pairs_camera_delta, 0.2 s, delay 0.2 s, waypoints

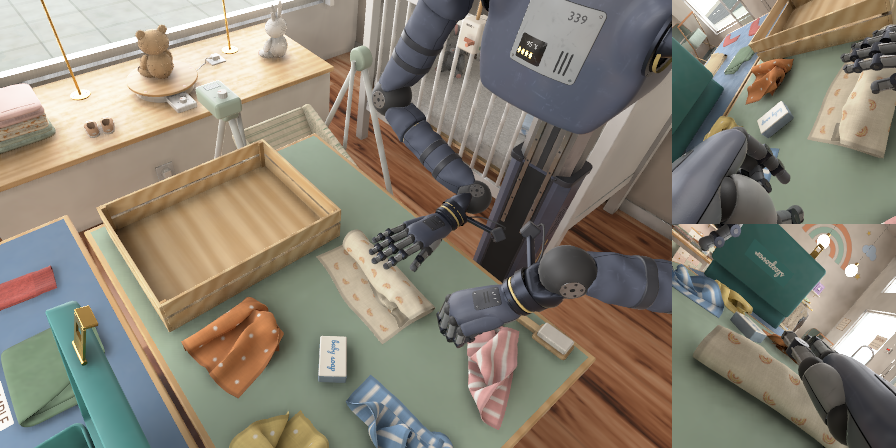R 146 99 1007, -48 79 38, -67 -5 -74, 30, tips 57 104 74, 27 143 96, 4 154 102, -18 145 97, -40 124 84. L 210 183 798, -3 69 73, 100 6 -1, 13, tips 15 -27 124, 15 -67 125, 6 -43 74, -10 -40 66, -21 -39 59. Base. Camera 1604, 3 -69 -72

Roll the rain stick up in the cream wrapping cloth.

R: position x=+0 y=+9 z=+9 rotation rx=-0.6 ry=-0.3 rz=+0.3 grip=+1 thumb thumb_x=-2 thumb_y=+0 thumb_z=+0 index index_x=+0 index_y=+1 index_z=+0 middle middle_x=+1 middle_y=-1 middle_z=+0 ring ring_x=+0 ring_y=-1 ring_z=+0 little little_x=+0 little_y=-1 little_z=+1 | L: position x=+0 y=+0 z=+0 rotation rx=+0.2 ry=+0.2 rz=-0.2 grip=-1 thumb thumb_x=+0 thumb_y=+1 thumb_z=+0 index index_x=+0 index_y=+1 index_z=+0 middle middle_x=+0 middle_y=+0 middle_z=+0 ring ring_x=+0 ring_y=+0 ring_z=+0 little little_x=+0 little_y=+0 little_z=+0 | base forward=+0 left=+0 turn_left=+0.1
